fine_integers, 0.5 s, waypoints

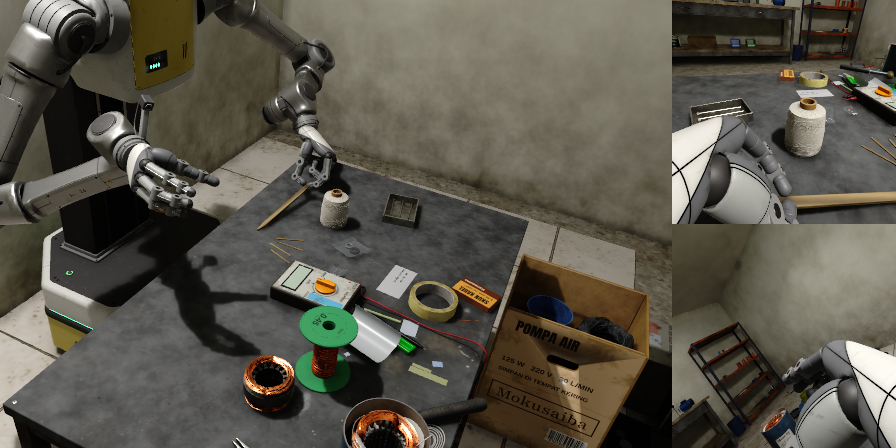R 502 -407 255, 96 19 -19, 24 -94 24, 104, tips 9 -10 133, 25 112 135, 7 113 135, -11 113 131. L 485 45 33, -1 -60 -80, -100 1 0, 0, tips 18 -39 123, 20 -60 125, 7 -49 68, -11 -46 61. Camera 1001 -1098 752, -29 78 -55, 90 41 11
50193,-40662,25451,23397,5262,19834,10370,876,-994,13308,2491,11222,13493,654,11266,13535,-1140,11305,13136,48547,4507,3282,18388,-18615,6127,0,1774,-3926,12285,1995,-6022,12472,724,-4897,6796,-1115,-4615,6103

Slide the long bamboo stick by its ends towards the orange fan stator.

50189,-40701,25454,23382,5271,19850,10370,877,-993,13308,2491,11221,13493,655,11266,13535,-1140,11305,13136,47089,-8010,3348,19174,-18095,6270,0,1775,-4364,12053,1977,-5475,12171,725,-4905,6781,-1114,-4662,6055
